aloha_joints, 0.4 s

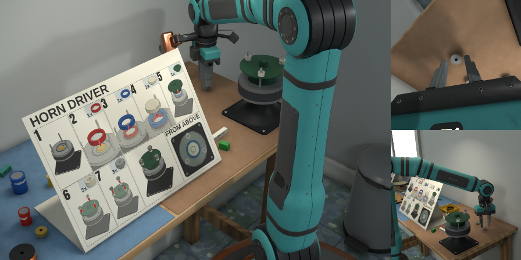R joints 16 -4 117 0 67 -90, 571 -147 35, 0 0 -100, -96 27 0, 35. Base. Camera -501 712 818, 65 -50 -58, -61 -79 0
[0.279, -0.063, 2.041, -0.003, 1.163, -1.574, 0.32, 0.000, 0.000, 0.000]

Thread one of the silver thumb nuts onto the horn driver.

[0.279, -0.051, 2.068, -0.003, 1.124, -1.574, 0.32, 0.000, 0.000, 0.000]
